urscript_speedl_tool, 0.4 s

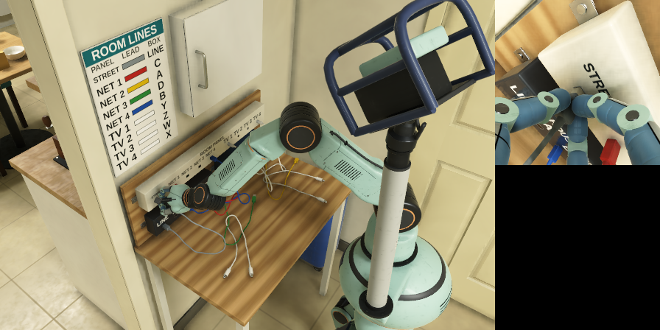R -286 987 994, -68 53 50, 31 -42 86, 6, tips 0 -15 146, 3 2 145, -12 7 146. Base. Camera 1200, 0 64 76, 100 1 0

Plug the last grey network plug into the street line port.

speedl(in_tool([0.000, 0.000, 0.000, 0.00, 0.00, 0.00]), a=5)
rq_move(255)
set_thumb([-0.003, 0.009, -0.006])
set_index([-0.005, -0.007, -0.005])
set_middle([0.009, -0.004, -0.007])
set_base([0.000, 0.000, 0.000])
